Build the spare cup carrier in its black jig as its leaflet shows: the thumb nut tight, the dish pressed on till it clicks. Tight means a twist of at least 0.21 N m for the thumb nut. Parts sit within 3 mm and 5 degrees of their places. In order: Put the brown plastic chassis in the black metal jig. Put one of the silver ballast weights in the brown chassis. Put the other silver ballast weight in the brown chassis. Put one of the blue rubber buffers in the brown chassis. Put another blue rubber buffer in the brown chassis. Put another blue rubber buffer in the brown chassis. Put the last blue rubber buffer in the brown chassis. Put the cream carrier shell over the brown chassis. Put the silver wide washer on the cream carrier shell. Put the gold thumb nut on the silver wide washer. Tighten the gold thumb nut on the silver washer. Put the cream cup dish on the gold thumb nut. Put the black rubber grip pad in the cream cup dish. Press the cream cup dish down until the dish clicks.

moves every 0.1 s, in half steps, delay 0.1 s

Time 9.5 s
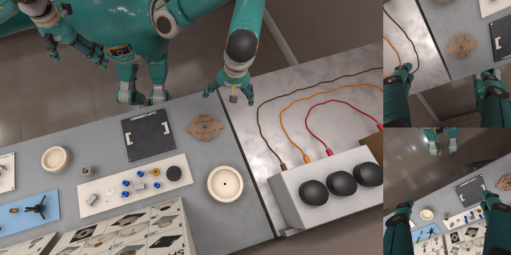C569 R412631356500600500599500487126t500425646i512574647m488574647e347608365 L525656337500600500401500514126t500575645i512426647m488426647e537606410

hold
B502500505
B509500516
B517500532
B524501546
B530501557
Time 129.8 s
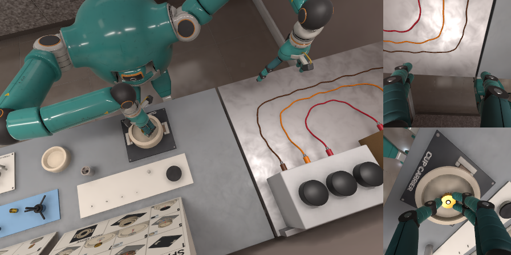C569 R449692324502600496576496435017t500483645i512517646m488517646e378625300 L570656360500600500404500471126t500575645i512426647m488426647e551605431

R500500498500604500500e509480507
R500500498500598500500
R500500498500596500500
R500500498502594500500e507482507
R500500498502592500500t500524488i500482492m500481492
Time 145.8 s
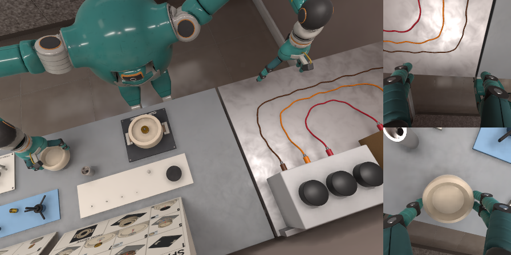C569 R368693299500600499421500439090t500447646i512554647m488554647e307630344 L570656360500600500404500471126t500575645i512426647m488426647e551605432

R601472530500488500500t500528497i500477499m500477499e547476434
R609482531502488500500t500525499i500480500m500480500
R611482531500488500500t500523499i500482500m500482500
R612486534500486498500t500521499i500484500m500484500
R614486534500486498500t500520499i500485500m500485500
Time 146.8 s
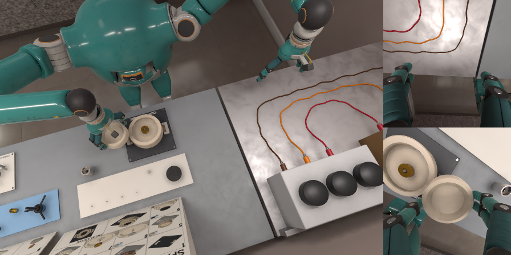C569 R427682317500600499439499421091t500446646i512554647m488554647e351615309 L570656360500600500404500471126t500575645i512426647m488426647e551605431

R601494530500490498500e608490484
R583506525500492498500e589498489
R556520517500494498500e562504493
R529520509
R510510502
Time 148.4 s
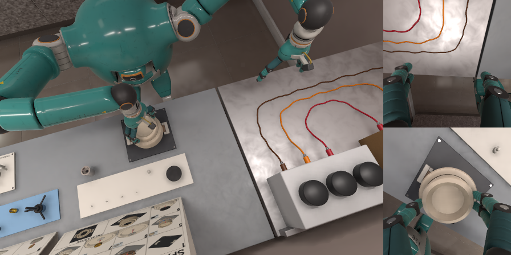C569 R450688323501600500445501416091t500446646i512554647m488554647e379615304 L570656360500600500404500471126t500575645i512426647m488426647e552605432

hold
R500502500
R500498500
R500496500
R500494500
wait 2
R500496500500498500500t500516500i500488500m500488500
Rt500506500i500496500m500496500
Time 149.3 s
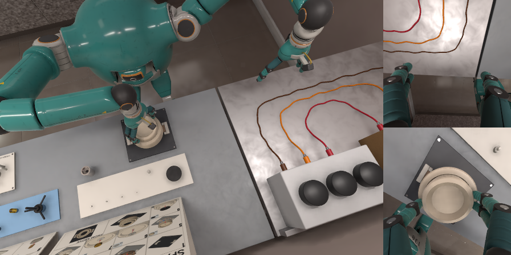C569 R450688323501600500445501416091t500446646i512554647m488554647e379616304 L570656360500600500404500471126t500575645i512426647m488426647e551605432

Rt500499500i500501500m500501500
Rt500498500i500502500m500502500
R500494500500502500500t500497500i500503500m500503500
R500494500t500496500i500504500m500504500
R500488500t500494500i500505500m500505500
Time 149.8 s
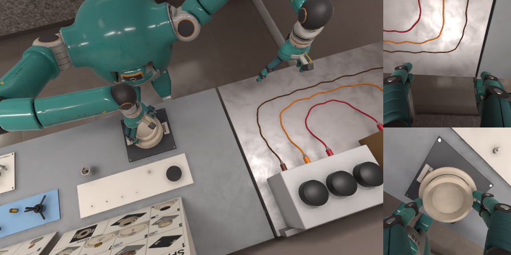C569 R450687323501600500445501416096t500444646i512556647m488556647e379615304 L570656360500600500404500471126t500575645i512426647m488426647e551605432

R500480500i500503500m500503500
R500476500t500497500
R500480500
R500488500
hold
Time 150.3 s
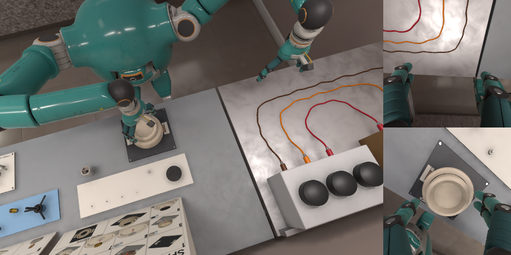C569 R450683323501600500445501416105t500438646i512560647m488560647e378613305 L570656360500600500404500471126t500575645i512426647m488426647e551605432

hold
Rt500501500
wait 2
R508486489t500509500i500492500m500492500 Le496508497
R518476474t500512500i500489500m500489500
R534488453i500489500m500489500
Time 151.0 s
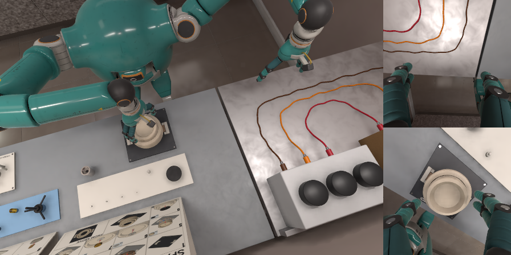C569 R451680322501600501445501416097t500442646i512557647m488557647e378614305 L570656360500600500404500471126t500575645i512426647m488426647e551605431

R549504433t500507500i500489500m500489500
R555522421t500504500i500488500m500488500
R558530416t500504500i500488500m500488500
R558532416t500506500i500495500m500495500e557528497
R557532418t500508500i500495500m500495500
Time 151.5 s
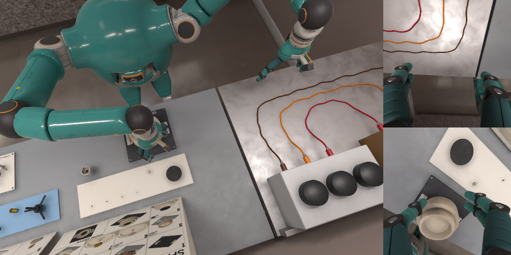C569 R465684302500600501445501416070t500453646i512540647m488540647e389620303 L570656360500600500404500471126t500575645i512426647m488426647e551606431

R554530423t500508500m500497500
R549532431t500501500i500496500m500496500
R536532449t500511498i500488498m500488498
R521528469496500499500t500503500i500498500m500498500
R511518483t500514498i500492499m500492499
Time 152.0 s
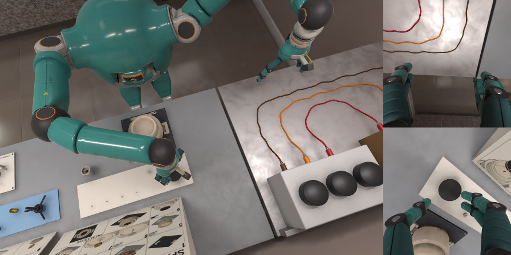C569 R477692285500600501445501416052t500463645i512532646m488532646e405630304 L570656360500600500404500471126t500575645i512426647m488426647e551606431

Rt500498501i500505501m500505501
hold
Rt500494501
hold
R500502500
R498510500
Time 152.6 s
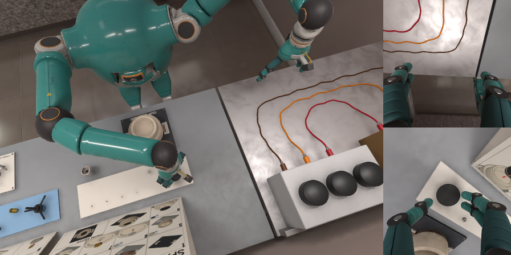C569 R478694283500600500445500416055t500463646i512535647m488535647e406631304 L570656360500600500404500471126t500575645i512426647m488426647e551606431

R496520499
R498528500
R500526500
R500514500
R500504500
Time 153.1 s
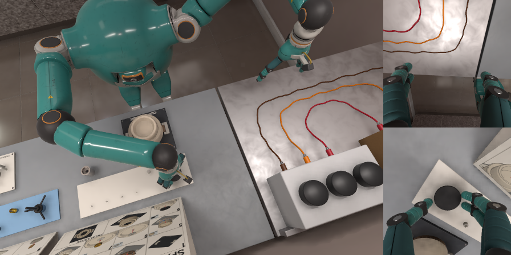C569 R478699283500600500445500416055t500463646i512535647m488535647e406634303 L570656360500600500404500471126t500575645i512426647m488426647e551606431

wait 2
Rt500505500i500495500m500495500
hold
Rt500505500i500495500m500495500
Rt500505500i500495500m500495500
Rt500506500i500494500m500494500
